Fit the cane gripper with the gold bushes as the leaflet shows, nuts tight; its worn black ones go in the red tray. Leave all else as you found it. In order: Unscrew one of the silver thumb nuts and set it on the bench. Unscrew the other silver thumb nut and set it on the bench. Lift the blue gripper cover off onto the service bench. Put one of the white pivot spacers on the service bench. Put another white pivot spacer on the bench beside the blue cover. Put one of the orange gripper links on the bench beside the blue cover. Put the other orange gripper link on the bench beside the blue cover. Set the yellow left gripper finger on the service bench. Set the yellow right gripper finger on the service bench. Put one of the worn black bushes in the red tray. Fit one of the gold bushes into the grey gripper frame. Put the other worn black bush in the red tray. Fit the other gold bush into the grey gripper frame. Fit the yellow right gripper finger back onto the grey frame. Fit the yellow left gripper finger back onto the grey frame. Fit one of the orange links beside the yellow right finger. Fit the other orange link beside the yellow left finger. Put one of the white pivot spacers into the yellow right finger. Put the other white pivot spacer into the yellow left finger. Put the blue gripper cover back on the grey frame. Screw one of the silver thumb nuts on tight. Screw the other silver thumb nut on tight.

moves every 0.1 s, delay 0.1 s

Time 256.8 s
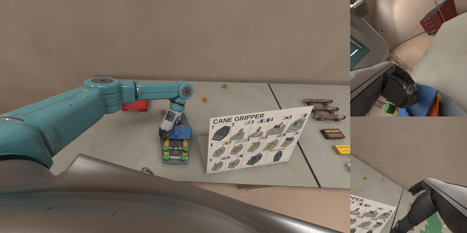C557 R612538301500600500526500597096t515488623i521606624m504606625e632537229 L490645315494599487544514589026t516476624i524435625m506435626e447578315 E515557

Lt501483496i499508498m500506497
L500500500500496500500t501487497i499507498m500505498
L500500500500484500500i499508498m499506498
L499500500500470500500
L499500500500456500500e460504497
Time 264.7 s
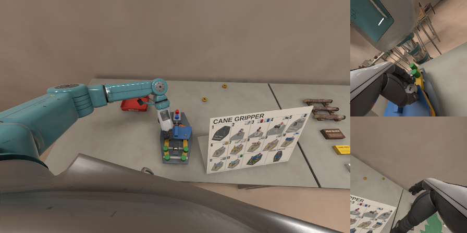C557 R612538301500600500526500597096t515488623i521606624m504606625e632537229 L490645315504599491454510588022t515473624i524437626m506435625e420580310 E515557

L499500500500446499500
L499500500500451500500
L499500500500456500500
L500500499500458499500e479512470
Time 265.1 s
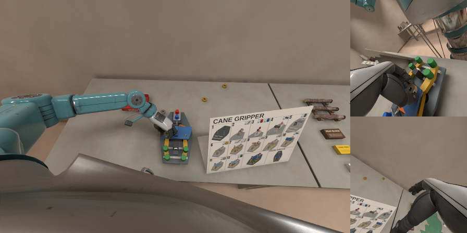C557 R612538301500600500526500597096t515488623i521606624m504606625e632537229 L490645315510599496408510537022t515473624i524437626m506435625e400579300 E515557

L500500499500459499500e486525463
L500500499500459500500
L501500499501457500500
L501500499501454500500
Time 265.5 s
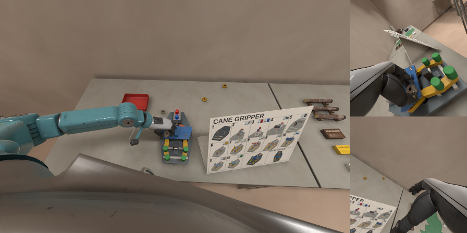C557 R612538301500600500526500597096t515488623i521606624m504606625e632537229 L490645314511599502403511477022t514473624i524437626m506435625e394586287 E515557

L500500500501449500500
L500500500501444501500
L500500501501440501500
L500500501500439501500
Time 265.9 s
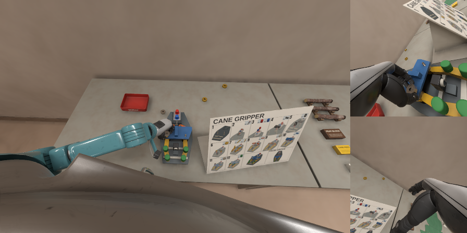C557 R612538301500600500526500597096t515488623i521606624m504606625e632537229 L490645315507599508439511421022t515473624i524437626m506435625e404605267 E515557

L500500500500441501500e579526467
L500500500500444502500
L500500500500453502500
L500500500500464501500
